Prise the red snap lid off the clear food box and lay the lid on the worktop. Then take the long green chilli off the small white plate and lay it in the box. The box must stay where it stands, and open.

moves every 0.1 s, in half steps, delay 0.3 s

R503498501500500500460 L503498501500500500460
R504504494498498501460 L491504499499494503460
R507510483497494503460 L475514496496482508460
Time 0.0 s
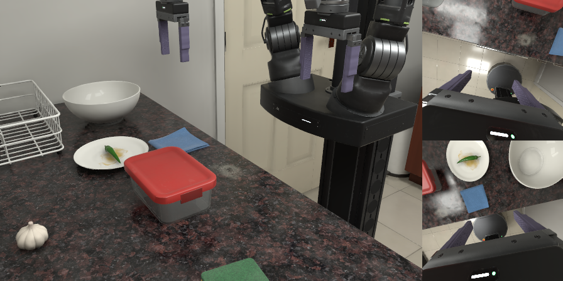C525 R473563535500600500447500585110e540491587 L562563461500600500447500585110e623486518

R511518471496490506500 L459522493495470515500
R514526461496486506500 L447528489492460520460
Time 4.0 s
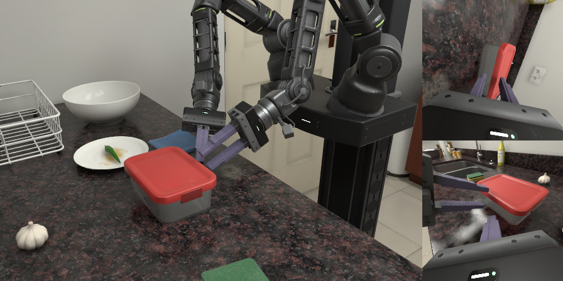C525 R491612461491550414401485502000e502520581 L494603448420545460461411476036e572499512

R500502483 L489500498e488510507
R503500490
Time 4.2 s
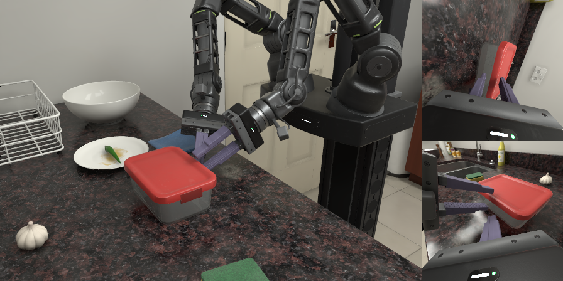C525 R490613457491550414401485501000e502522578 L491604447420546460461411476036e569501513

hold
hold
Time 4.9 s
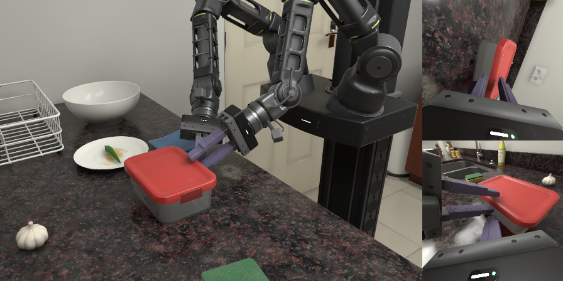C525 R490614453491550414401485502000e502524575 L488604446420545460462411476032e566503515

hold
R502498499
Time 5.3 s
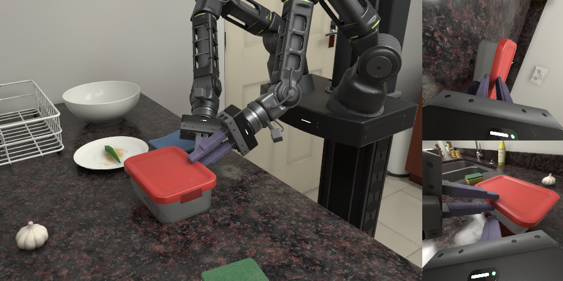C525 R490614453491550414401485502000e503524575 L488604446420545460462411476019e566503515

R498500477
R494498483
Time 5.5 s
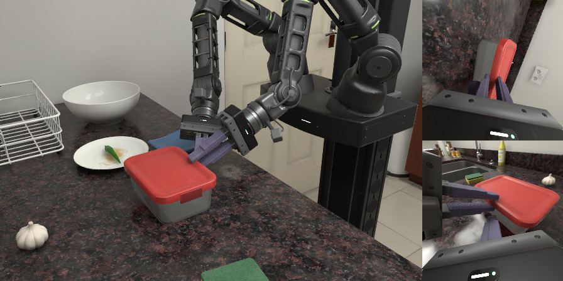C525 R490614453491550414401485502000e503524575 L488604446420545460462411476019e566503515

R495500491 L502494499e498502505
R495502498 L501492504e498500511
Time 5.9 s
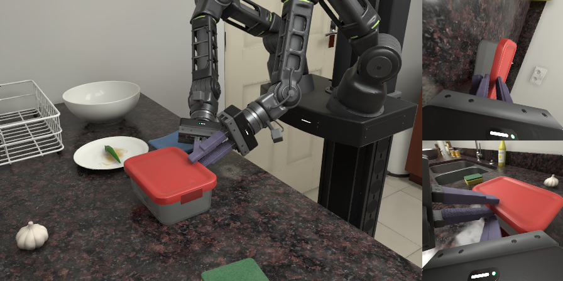C525 R489614448491550414401485501000e503526572 L488604446420545460462411476019e566503515

R503506503 L501498504e491508516
R507502508 L501500504497500503500e485514516
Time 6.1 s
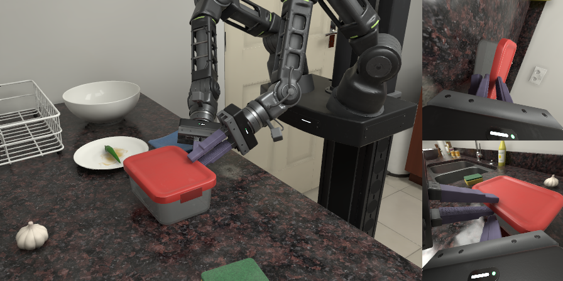C525 R489614448491550414401485501000e502526572 L488603446420545460462411475019e566503516

R509500507 L501500504493500509500e469530526
L501498502490500514500e455544535
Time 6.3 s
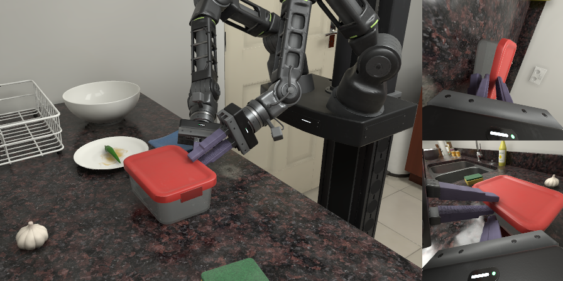C525 R489615448492550414401485501000e502527572 L488603446420545460462411475019e565504518

R503498503 L503498503490500514500e461544533
R501498504 L511496507492500513500e473534525
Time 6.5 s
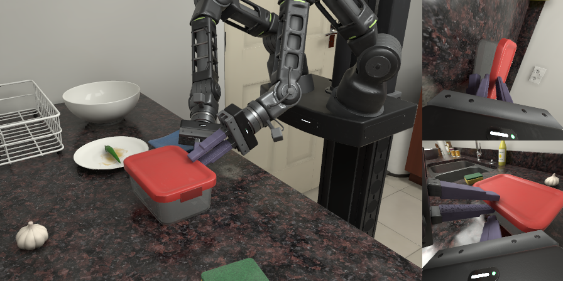C525 R490615449491550414401485501000e502527572 L488603446419543460463410477019e564505519

R500496513 L516492509e489516517
R500492523 L514484510
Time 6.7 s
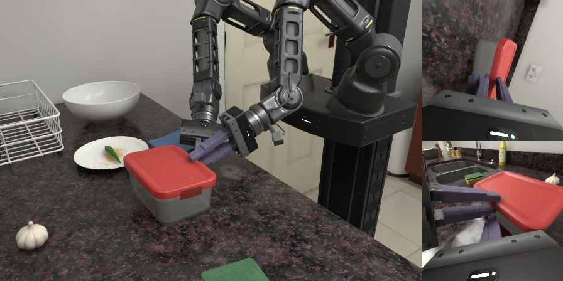C525 R490615449491550414401485501000e502526572 L488603446417538458468407480019e560509523

R503488544 L510470509502500495500
R504486558 L508460504504500492500
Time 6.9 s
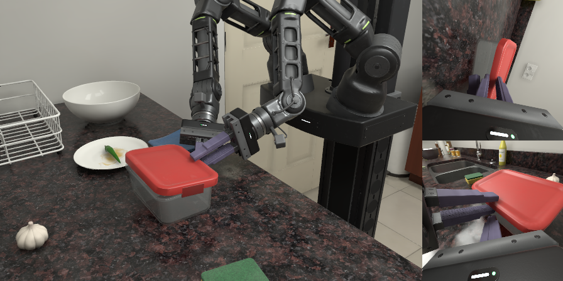C525 R490615449491550414401485501000e503526572 L489603447416533457472406482019e557513526

R505488543 L505472502504500494500
R503496514
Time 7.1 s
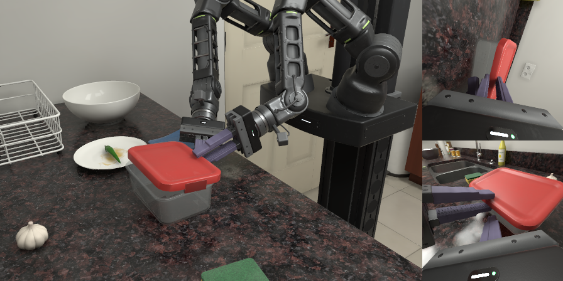C525 R490614453491550414401485501000e502525574 L490601448416533458472406482019e558512528

hold
hold
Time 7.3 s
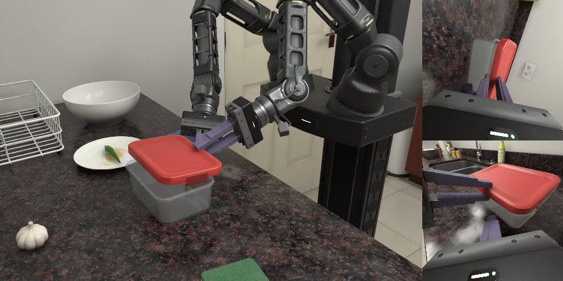C525 R490613459491550414401485502000e502522579 L491597448417536458469407480019e563507528

L503496501
hold
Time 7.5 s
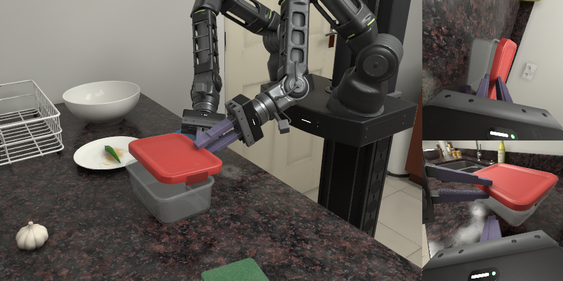C525 R490613460491550414401485501000e502521580 L491597448417537458468407480019e564506528

hold
R503498501
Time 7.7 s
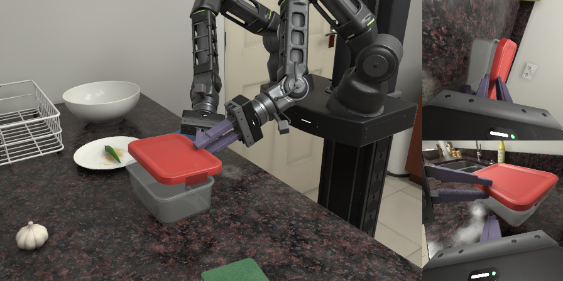C525 R490613459491550414401485501000e502521580 L491597448417537458468407480019e564506528

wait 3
R494486519502502499500 L524494485500496500500
R485474540505502496540 L547490466502492499500
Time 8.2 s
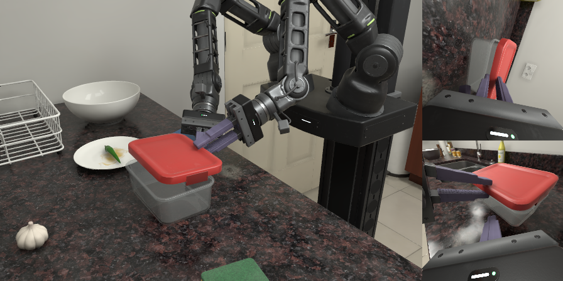C525 R491613460491550414401485501000e502521580 L491596448417537458468407480019e564506528

R472466557507504495540 L568488452505482496500e522480486
R460464565511506494540 L579488442506472494500e526478497
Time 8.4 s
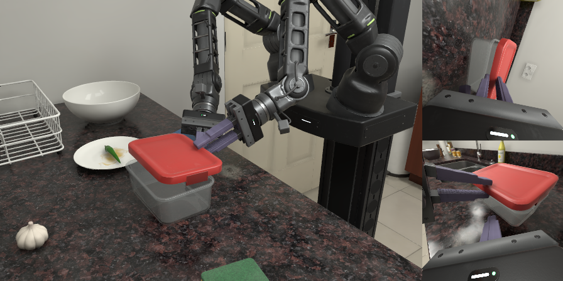C525 R490613460491550414401485501000e502521580 L491596448417537458468407480019e564506528

R443466567514508493540 L583490440506468494500e526480501
R428472564516508490540 L585494440508464493500e519486506
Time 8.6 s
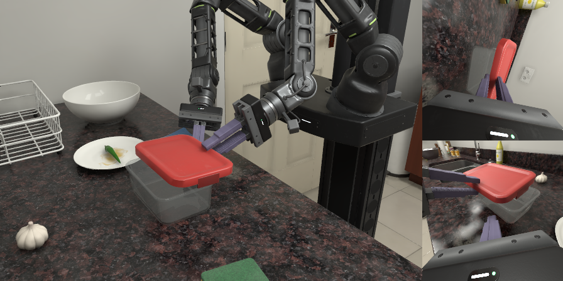C525 R488609465491552415401487502000e502519585 L498595443419538455469408477019e566504526

R413480555516510490540 L582496439506462494500e510494509
R404488547516510492540 L579502442504464494500e498502507
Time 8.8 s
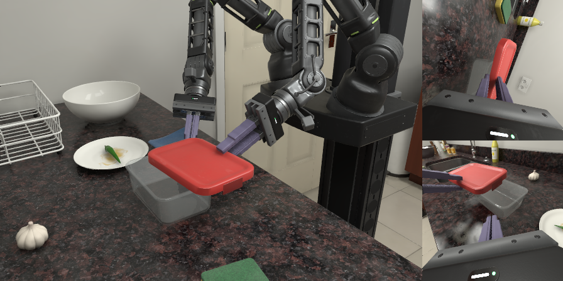C525 R483605473490556418401489504007e502516592 L506594436426542447469409471019e569501525

R404494539516510492540 L577522447504466494500e475518502
R402498535516512492532 L566540453503468497500e455534499
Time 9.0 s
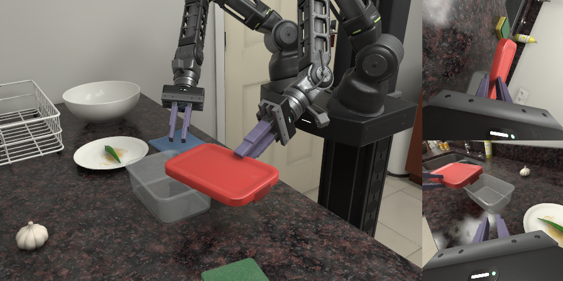C525 R474603480489562422401492508025e501516601 L515594429435546439471411464019e572499525

R401498533514510493500 L546554469501474497500e442548498
R403500533514510493500 L528560484501482497500e440554498
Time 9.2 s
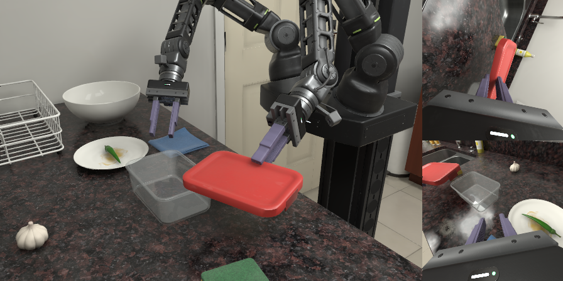C525 R463602484488567426401495511043e499520606 L524595423444548432475412459019e572499525

R410500528512510493500 L512556493
R424504519511508496500 L504550499500496500500
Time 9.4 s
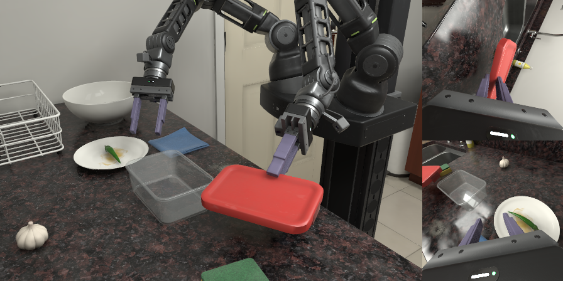C525 R452602488488571431401497515061e497523607 L530600418453549427479413455019e568502525

R442510504508506499500 L503538501
R461512493504506501500 L503528501500500500510
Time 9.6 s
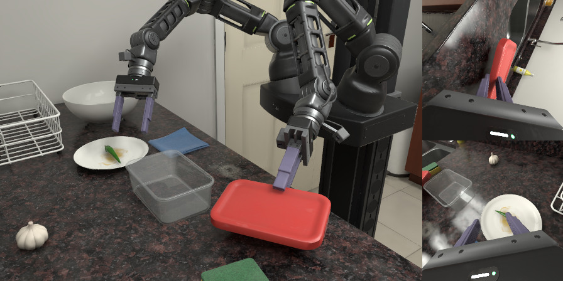C525 R441602492488575435402499518070e494527606 L532607417458550424480414454019e561508525

R483508493 L503514501500502500508
L503504501
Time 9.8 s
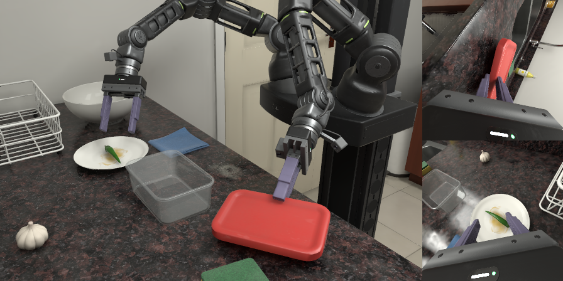C525 R433603494487578438402500521070e493531602 L532612417459550424481414453019e557513524

R502498499500500500500
hold
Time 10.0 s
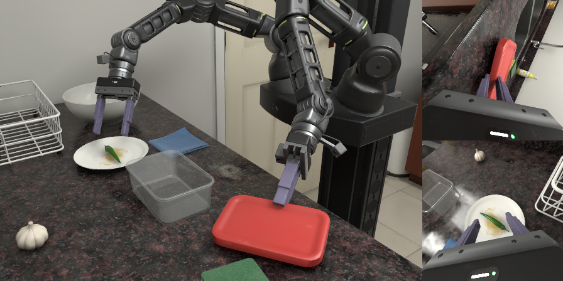C525 R430605492487579440403500522070e491533599 L532615417459550424480414453019e554516523

hold
R503498501
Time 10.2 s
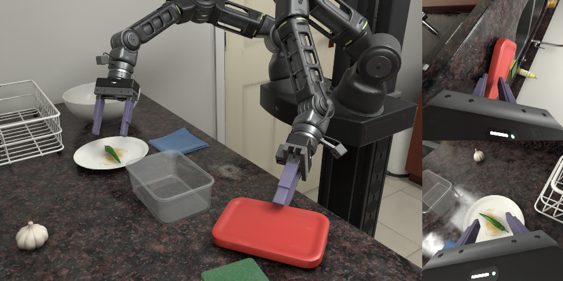C525 R430605492486579440403500522070e491534598 L532615417458550424480414454029e554516522

hold
hold
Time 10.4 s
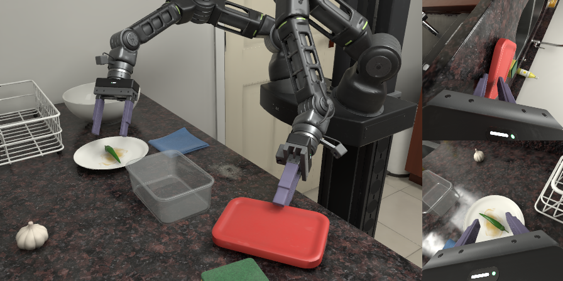C525 R430605492487579440403501522070e491534598 L532615417458550424480414454027e554516522

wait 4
R502498499 L504498501
hold
hold
hold
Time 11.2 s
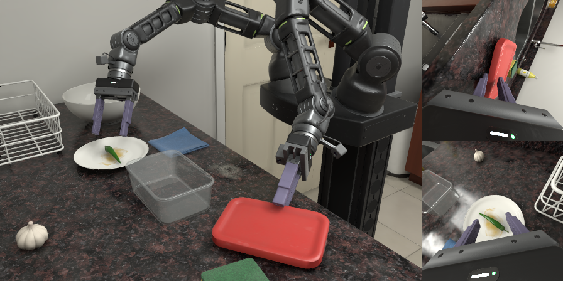C525 R430605492487579440403500522070e491534598 L532615417458550424480414454027e554516522

R501512496 L508498510
R499526492 L511494519
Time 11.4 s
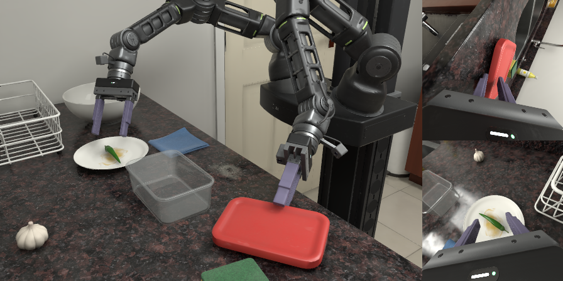C525 R430605492487579440403500522070e491534598 L533615417458550424480414454027e554516522

R501532491501500502500 L512480521504500499500
R501532491 L511466519509500497500
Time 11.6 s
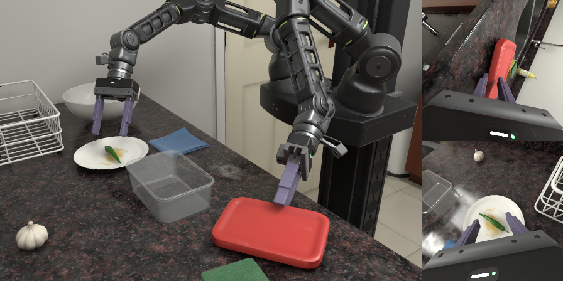C525 R429605492487579440403500522070e491534598 L533615417458550424480414454027e554516522

R502528493 L511454517516498492500
R500524494 L510444516523500487500
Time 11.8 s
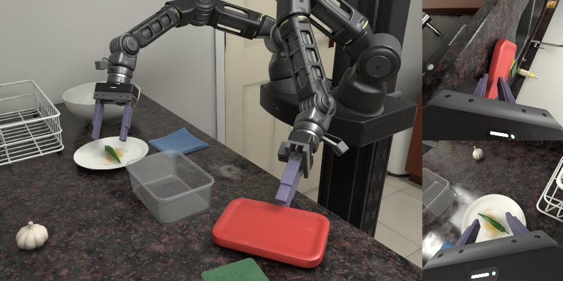C525 R429609491487579440403500522070e491536597 L534614419458551425480414453027e555515524

R499518496 L509440514525500487500
R501512496 L510444511521500488500
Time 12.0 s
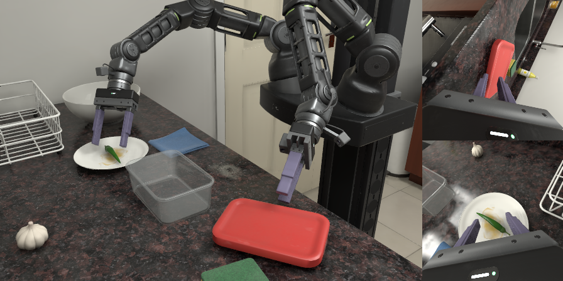C525 R429613490486579440402500522070e490538595 L535610421459555427479416449027e560509525

R502508499 L507466508512500491500
L503488501
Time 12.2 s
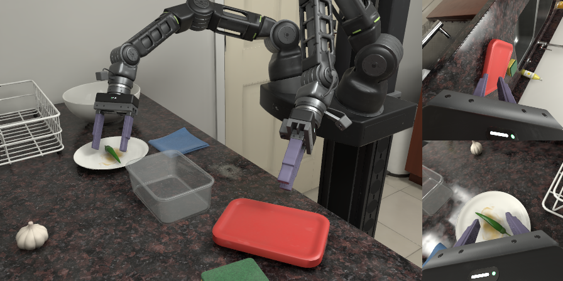C525 R429615489486579440402500522070e490539594 L536603423462563432474423442027e572499524

hold
R502498499500500500497
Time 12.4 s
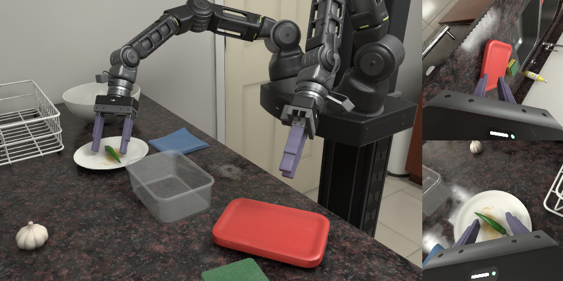C525 R429617489486579440402500522070e489541594 L537598424465569437471428437027e585492522

L503498501
hold
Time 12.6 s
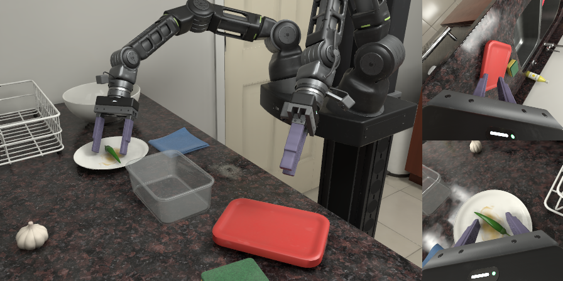C525 R429617489486579440403500522070e489541594 L537598424465570437471429436027e587491521

hold
R501496502500500500497
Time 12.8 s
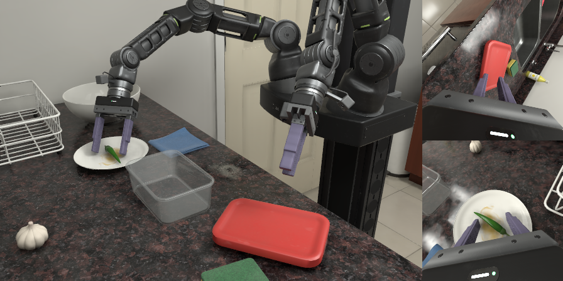C525 R429617489486579440402500522070e489541594 L537598424466570437471428437027e587491521

hold
R503498501500500500497
